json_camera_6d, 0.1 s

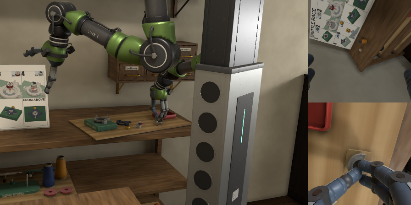R 22 69 1732, 1 98 18, 76 11 -64, 0, tips 0 -5 145, 12 7 147, -12 5 146. L -397 -107 1246, -64 49 59, 47 86 -20, 126, tips 0 75 145, 12 -74 147, -12 -74 147. Base. Camera 512, 5 -97 -23
{"right": {"position": [0.022, 0.069, 1.732], "rotation": [0.648, -0.147, 0.748, 0.762, 0.113, -0.638], "gripper": 0.000, "thumb": [0.000, -0.005, 0.145], "index": [0.012, 0.007, 0.147], "middle": [-0.012, 0.005, 0.146]}, "left": {"position": [-0.397, -0.107, 1.246], "rotation": [0.604, -0.155, 0.782, 0.475, 0.858, -0.196], "gripper": 0.126, "thumb": [0.000, 0.075, 0.145], "index": [0.012, -0.074, 0.147], "middle": [-0.012, -0.074, 0.147]}, "base": [0.000, 0.000, 0.000]}

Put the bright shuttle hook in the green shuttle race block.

{"right": {"position": [0.018, 0.066, 1.731], "rotation": [0.589, -0.160, 0.792, 0.808, 0.101, -0.581], "gripper": 0.001, "thumb": [0.000, -0.002, 0.144], "index": [0.012, 0.002, 0.145], "middle": [-0.012, 0.004, 0.145]}, "left": {"position": [-0.397, -0.107, 1.246], "rotation": [0.604, -0.156, 0.782, 0.475, 0.858, -0.196], "gripper": 0.126, "thumb": [0.000, 0.075, 0.145], "index": [0.012, -0.074, 0.147], "middle": [-0.012, -0.074, 0.147]}, "base": [0.000, 0.000, 0.000]}
